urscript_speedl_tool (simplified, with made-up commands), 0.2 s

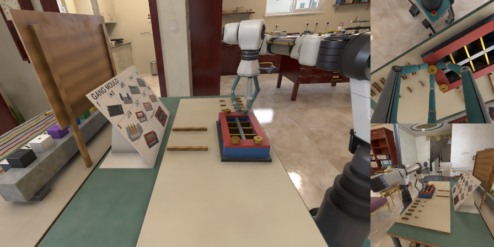R 229 329 706, 0 100 0, -90 0 -43, 26, tips 0 -19 200, 16 9 200, -17 9 200. Base. Camera 417, -3 47 88, 100 6 0

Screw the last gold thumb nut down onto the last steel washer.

speedl(in_tool([-0.002, 0.001, 0.000, 0.01, 0.00, 1.92]), a=5)
rq_move(244)
set_thumb([0.000, 0.073, -0.024])
set_index([-0.090, -0.053, -0.034])
set_middle([0.086, -0.052, -0.032])
set_base([0.000, 0.000, 0.00])
